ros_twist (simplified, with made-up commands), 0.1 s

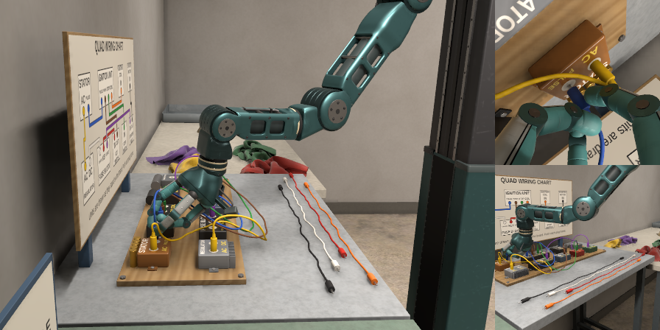R 633 224 950, 69 23 -69, 59 36 72, 16, tips 0 15 130, 15 8 152, -16 9 152. Base. Camera 551 1150 1310, -10 -97 -24, -100 9 3

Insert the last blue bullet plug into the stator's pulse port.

twist: {linear: {x: 0.013, y: 0.006, z: 0.036}, angular: {x: 0.24, y: 0.11, z: 0.01}}
gripper: {position: 0.016}
thumb: {thumb_x: 0.000, thumb_y: 0.000, thumb_z: 0.000}
index: {index_x: 0.000, index_y: 0.000, index_z: 0.000}
middle: {middle_x: 0.000, middle_y: 0.000, middle_z: 0.000}
cmd_vel: {linear: {x: 0.000, y: 0.000}, angular: {z: 0.00}}
